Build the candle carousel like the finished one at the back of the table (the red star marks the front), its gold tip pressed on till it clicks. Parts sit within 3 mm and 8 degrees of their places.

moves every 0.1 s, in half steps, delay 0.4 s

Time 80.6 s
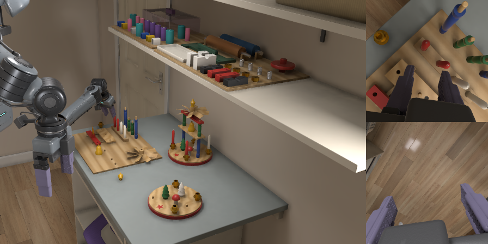C525 R430642464500600500476500403094e373571516 L413735784519591537591498459037e368708682

L467546546503496503500
L478540529501498501500
L490526513
L497510506
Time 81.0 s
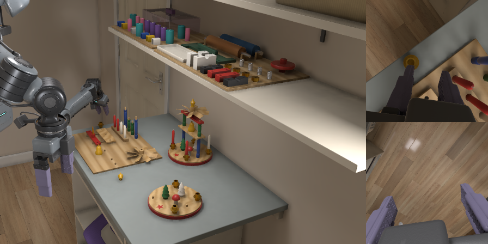C525 R430642464500600500476500403094e373571516 L401741801515590541595498469037e368701692

hold
hold
L501516499
L501530499
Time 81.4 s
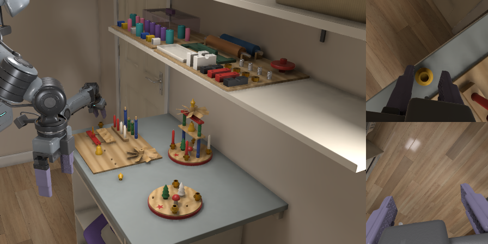C525 R430642464500600500476500403094e373571516 L397748807513590541595499470037e368698697

L500536497
L500534500
L500528500
L500520500
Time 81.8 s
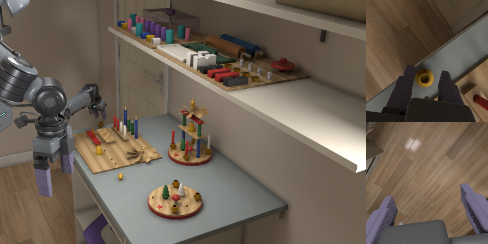C525 R430642464500600500476500403094e373571516 L397751807513590541595500470037e368698697

L500510500
hold
L500500500
L500500500500500500479
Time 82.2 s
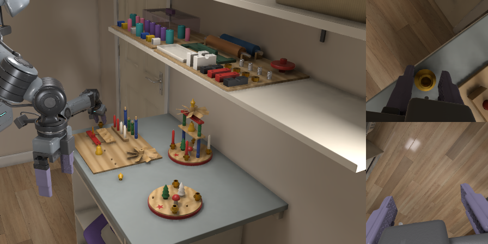C525 R430642464500600500476500403094e373571516 L397758807513590541595500470037e368697697

hold
hold
hold
hold
hold
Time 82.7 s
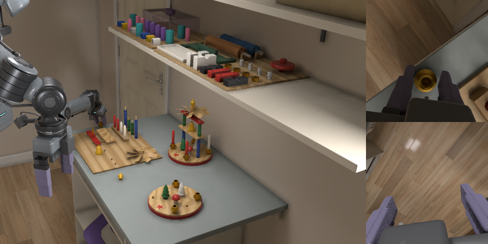C525 R430642464500600500476500403094e373571516 L397759807513590541595500470037e368697697

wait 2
L500482500
L501462499
L507454484500502500500
L516456463
L531466435499504499500
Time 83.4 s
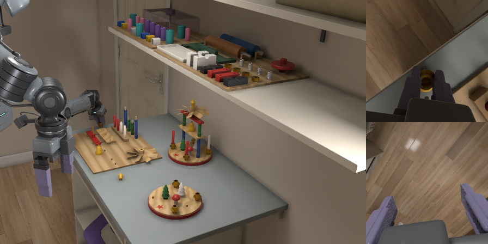C525 R430642464500600500476500403094e373571516 L397759807513590541595500470020e368697697

L542474415499508499500
L545484403499514499500
L545490400500516500500
L548494400500520503500
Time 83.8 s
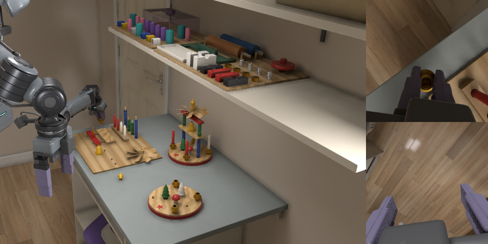C525 R430642464500600500476500403094e373571516 L399749803514590542595500469020e368701693

L547498401500524503500
L547498401500526503500
L547498398502526504500
L547498398502528504500
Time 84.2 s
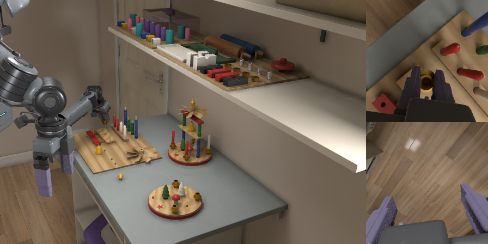C525 R430642464500600500476500403094e373571516 L409745783518590540592499461020e366710678

L548498400501528501500
L548498400500528500500
L548498400501528501500
L547498401501526501500
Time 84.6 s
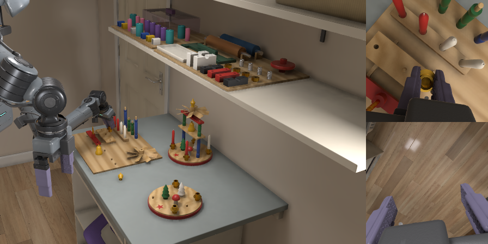C525 R430642464500600500476500403094e373571516 L419744760523590537583502444020e361715665

L545498400499526501500
L547496398500528500500
L550496398500528500500
L547498398500528500500
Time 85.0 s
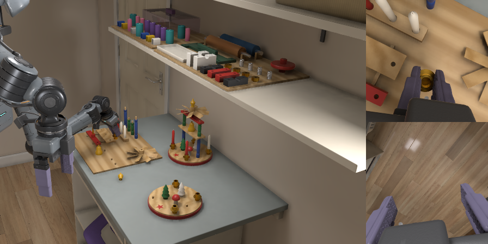C525 R430642464500600500476500403094e373571516 L430743738529590533569504428020e356718655

L547496398500528500500
L547496398499528499500
L548496400499528499500
L547496398499528501500
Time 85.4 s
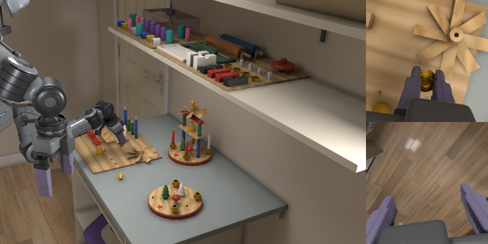C525 R430642464500600500476500403094e373571516 L440742715534590527553505415020e352719649

L545496400500528500500
L547496398499528499500
L547498395499528499500
L547496398500528500500
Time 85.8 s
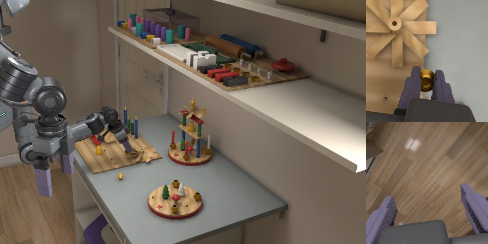C525 R430642464500600500476500403094e373571516 L451742692540590518534504406020e350719647

L545496400500528500500
L547498398499526501500
L545500397497522500500
L545504400497518500500
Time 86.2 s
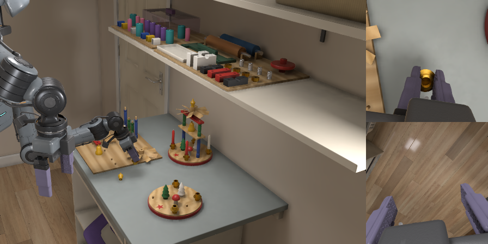C525 R430642464500600500476500403094e373571516 L461741669543590509513504401020e353719646

L543508400496516499500
L540512408496512499500
L535516420494506500500
L527516443494504500500
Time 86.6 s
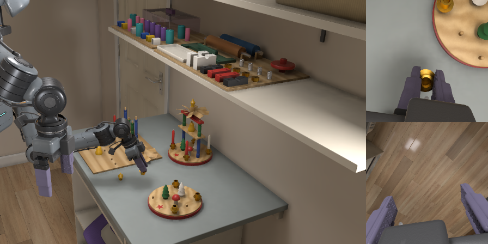C525 R430642464500600500476500403094e373571516 L471740647543590501493504400020e361718644

L516514463
L507510481
hold
L500500500
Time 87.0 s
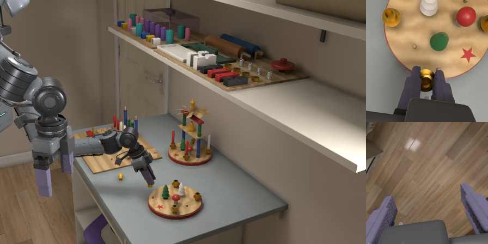C525 R430642464500600500476500403094e373571516 L480743626543590494484501401020e370716641

hold
L500502500
L500512500
L499522501
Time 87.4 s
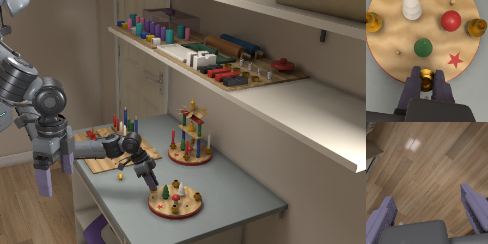C525 R430642464500600500476500403094e373571516 L483745621543590492483500401020e372715639

L499522501
L500516500e494500492
L500512500
L500512500
L499514501
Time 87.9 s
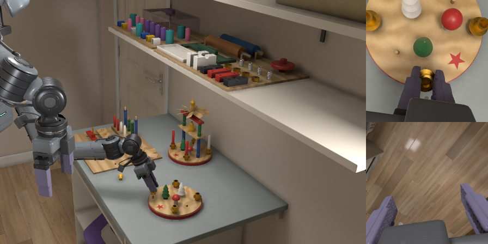C525 R430642464500600500476500403094e373571516 L483747621543590493483500401020e371716639

L500512500
L500508500
hold
hold
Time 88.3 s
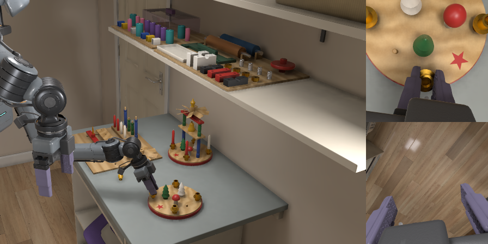C525 R430642464500600500476500403094e373571516 L483751621543590493483500401020e370716637

L500502500500502500513
hold
hold
hold
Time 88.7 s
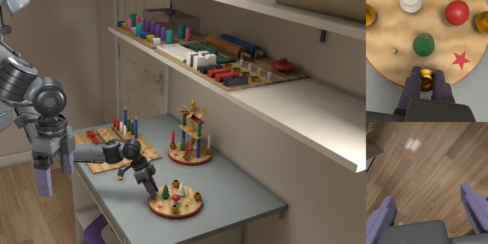C525 R430642464500600500476500403094e373571516 L483753621543590492483500401020e370716637

hold
L500500500
L500490500
L500470500
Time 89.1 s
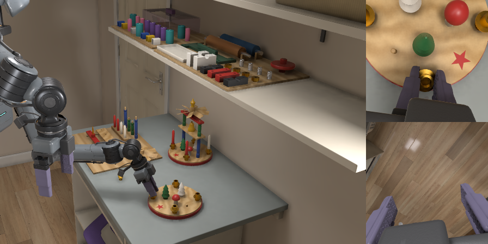C525 R430642464500600500476500403094e373571516 L483753621543590492483499402030e370716637

L497456511501498499500
L494452533503496500500
L487456560503494500500
L482460583503492500500
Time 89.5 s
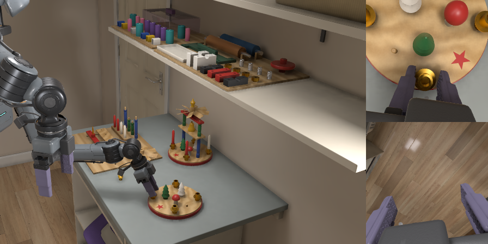C525 R430642464500600500476500403094e373571516 L482751621543590492482500402033e370716637

L479466595503486500500
L479472601503480500500
L477476602500476500500
L477478602499476501500
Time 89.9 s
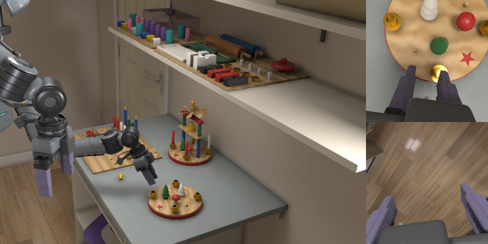C525 R431642464500600500476500403094e373571516 L481742628544590495485501401033e370716640

L477480602500474500500
L476482604500474500500
L476482604500474500500
L477482602500474500500
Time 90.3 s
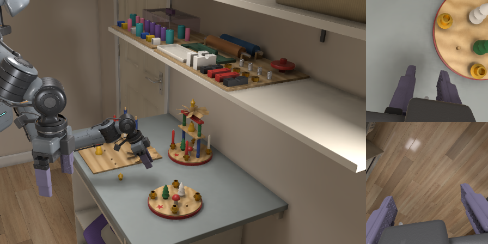C525 R430642464500600500476500403094e373571516 L475735653544590502502502400033e367717645

L476482604500474500500
L476480604500474500500
L476480601500474500500
L476480604500474500500
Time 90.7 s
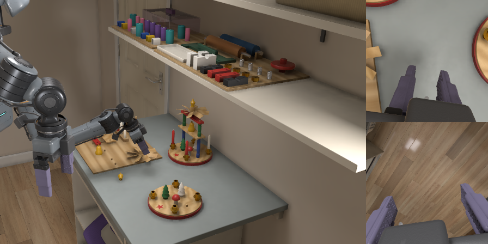C525 R430642464500600500476500403094e373571516 L470731676543590510521501402033e366717649

L476482604499474501500
L475482603499474499500
L476480601499474499500
L476482601499474499500
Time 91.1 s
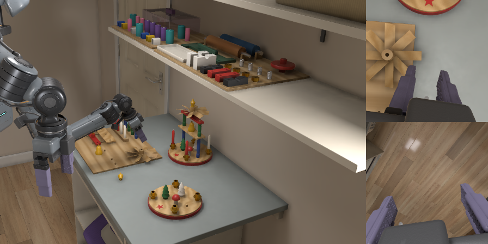C525 R430642464500600500476500403094e373571516 L464726699540590518540501408033e367716655

L476482604499474499500
L475484603499474499500
L475488603500476500500
L476492604501480501500
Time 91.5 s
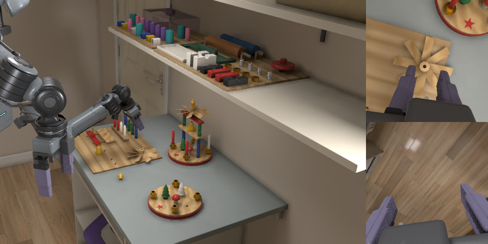C525 R430642464500600500476500403094e373571516 L459722722536590524558499418033e371713663

L476498598501486501500
L478504587501490501500
L482510568503494503500
L489514547
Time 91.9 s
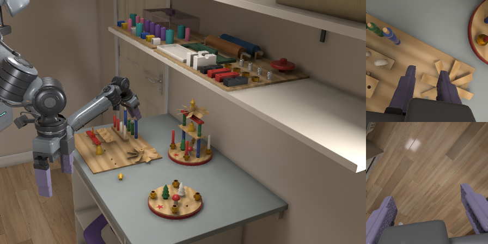C525 R430642464500600500476500403094e373571516 L453720745531590530572498431033e375709673

L494512527
L497506511
hold
hold
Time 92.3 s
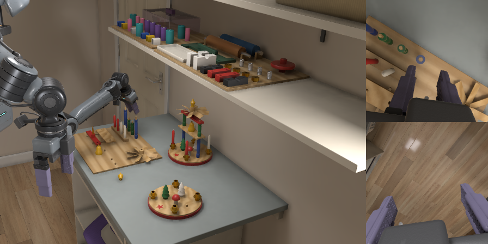C525 R430642464500600500476500403094e373571516 L449721763528590532576500435033e379704681

hold
hold
hold
L500500497
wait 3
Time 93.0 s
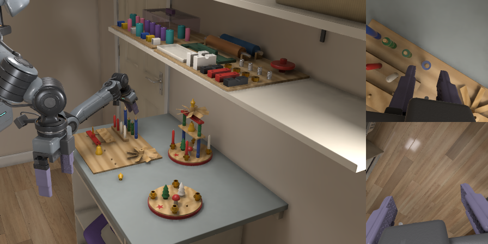C525 R430642464500600500476500403094e373571516 L448722765528590533576500435033e379703682

L504520504
L507540510
L510556512
L515562517
L515560517
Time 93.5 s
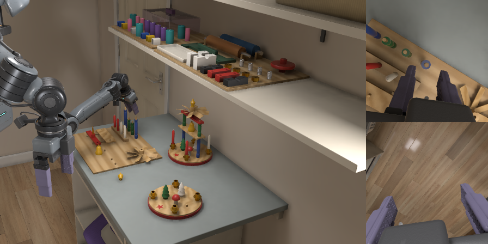C525 R430642464500600500476500403094e373571516 L448722765528590533576500435033e379703682

L512554514
L509542511
L507528507501500499500
L504512504
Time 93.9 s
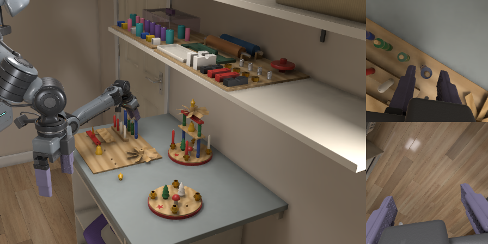C525 R430642464500600500476500403094e373571516 L450732767528590532576500435033e381703681

L500504500
hold
L500500500500500500480
hold
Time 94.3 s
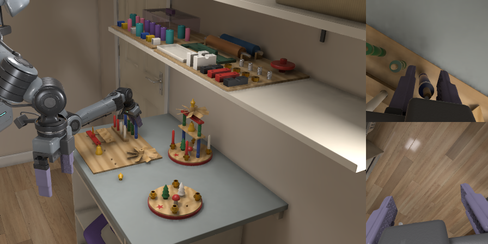C525 R430642464500600500476500403094e373571516 L453743770528590533576500435033e383702681

hold
hold
hold
hold
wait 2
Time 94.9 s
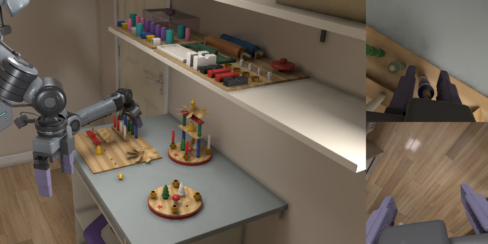C525 R430642464500600500476500403094e373571516 L453744770528590533576500435028e383702681

L500482500
L500464497
L505454486
L510456469499502499500
L524464440499504499500
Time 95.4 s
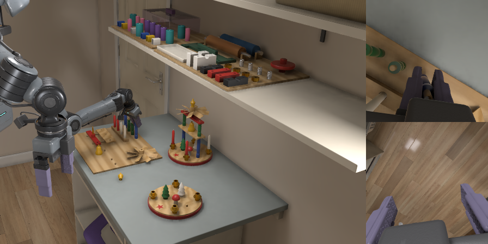C525 R430642464500600500476500403094e373571516 L453743770528590533576500435017e383702681

L532472417499508499500
L537482403499512499500
L537488400499516499500
L537492400497520500500
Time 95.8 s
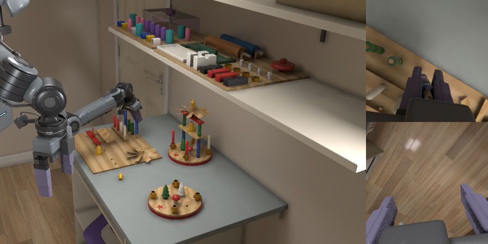C525 R430642464500600500476500403094e373571516 L455733765529590533576499435017e382702680

L538494401499522501500
L540496400501522501500
L538498399501524501500
L537498400500524500500
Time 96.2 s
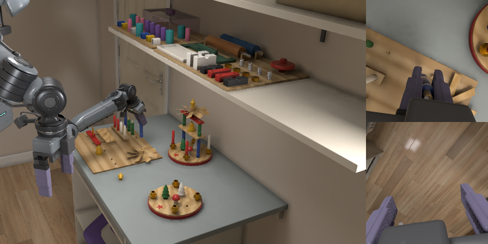C525 R430642464500600500476500403094e373571516 L463729744533590529568498427017e380707672

L537496400500524500500
L538494399500524500500
L537496400500524500500
L537496400500524500500
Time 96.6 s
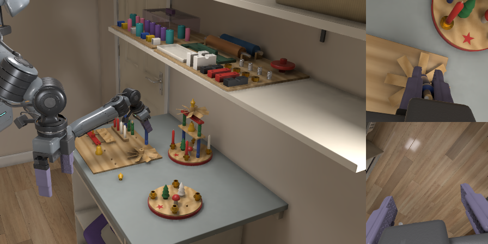C525 R430642464500600500476500403094e374571516 L471729721537590523555499416017e379710665

L538496399500524500500
L538496399500522500500
L537496400500522500500
L535496399500524500500
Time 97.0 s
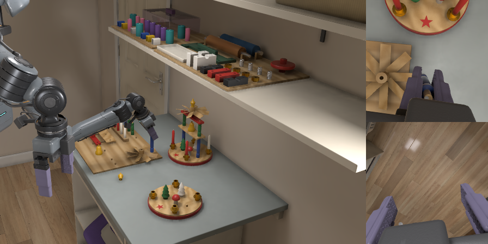C525 R430642464500600500476500403094e373571516 L480728699540590517538500408017e379711659

L537496400500524500500
L537496400501524501500
L537496400501524501500
L535496399501524499500
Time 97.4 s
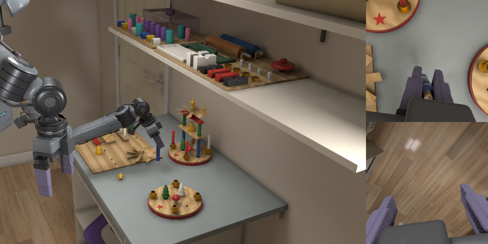C525 R430642464500600500476500403094e374571516 L488727676542590510522500402017e382711654

L535496399501524499500
L535498399500522500500
L537500400500520500500
L535504399500518500500
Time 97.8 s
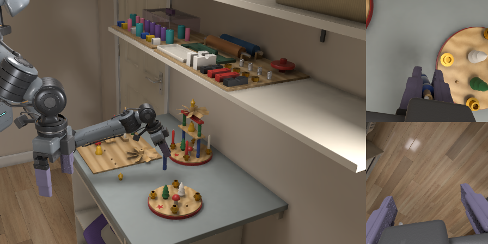C525 R430642464500600500476500403094e374571516 L495726657543590504506502400017e388709648

L535508401499514499500
L533512410497510500500
L526514423496506502500
L520516444497504500500
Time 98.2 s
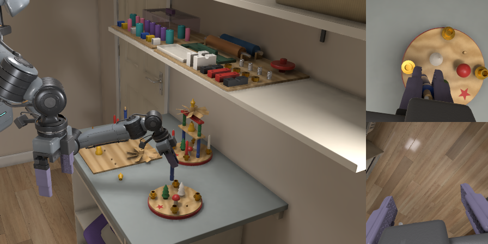C525 R430642464500600500476500403094e374571516 L504726631543590497487503401017e394705641

L513516463497502500500
L505510483
hold
L496508499
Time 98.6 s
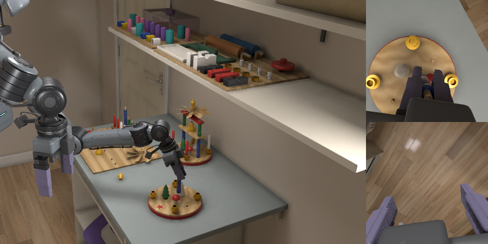C525 R431642464500600500476500403094e374571516 L511728612542590492480501402017e400699633

hold
L499510499
L507518496
L518530492497500500500
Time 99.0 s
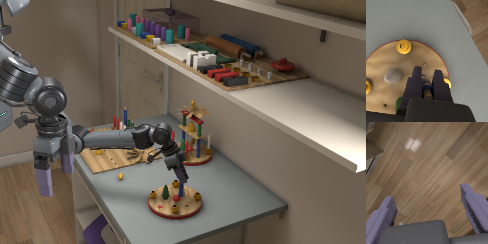C525 R431642464500600500476500403094e374571516 L513729609543590491479500402017e402697631

L522542491
L517550491497500503500
L504552496
L493552499
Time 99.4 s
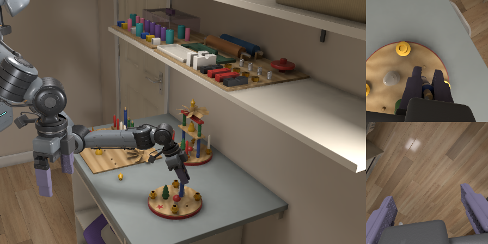C525 R431642464500600500476500403094e373571516 L515730608543590491479500402018e403696631

L484552499
L477556501497500503493
L475560501
L472562501
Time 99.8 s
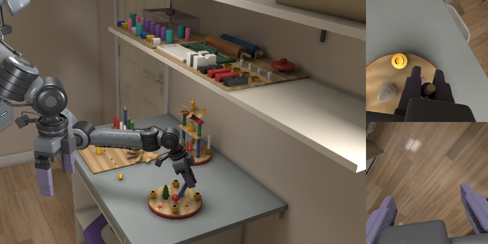C525 R431641464500600500476500403094e374571516 L521733607543590490479500402020e408691629

L468562502
hold
hold
hold
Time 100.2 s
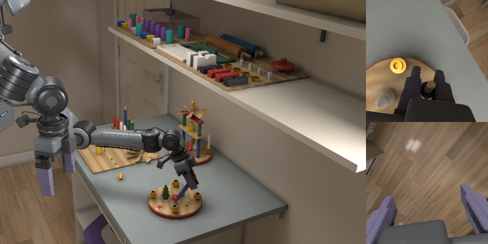C525 R432641464500600500476500403094e374571516 L523734607545589490479499402020e408691629

hold
hold
L465542502
L465530502
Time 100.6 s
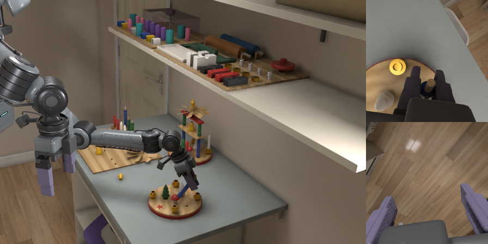C525 R432641464500600500476500403094e374571516 L523735607545588489479499402021e408691629

L469512504
L475498504
L482490502
L492486500
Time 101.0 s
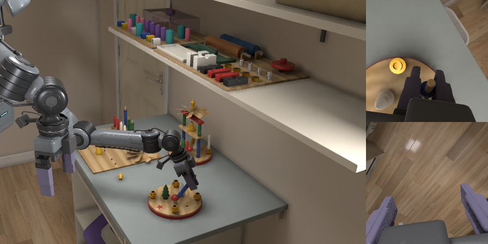C525 R431641464500600500476500403094e374571516 L523734607545589489479499402021e408691629

hold
hold
L500500503
hold
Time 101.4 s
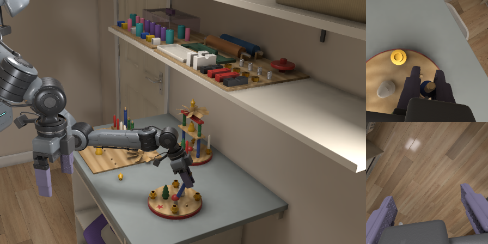C525 R430642464500600500476500403094e373571516 L519732607543590489479498402021e407692629

hold
hold
L500502500
L501508499498500496500
L503510500498500493500
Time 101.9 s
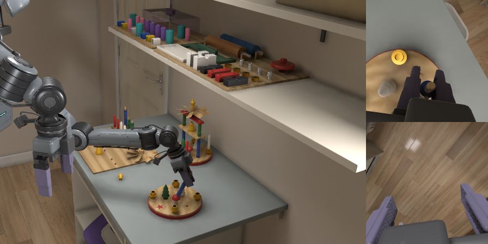C525 R430641464500600500476500403094e373571516 L519731607542590489479498402021e407692629

L503512500498500493500
L504510498497500492500
L501514499496500493500
L500516500497500494500
L497520500497500494500
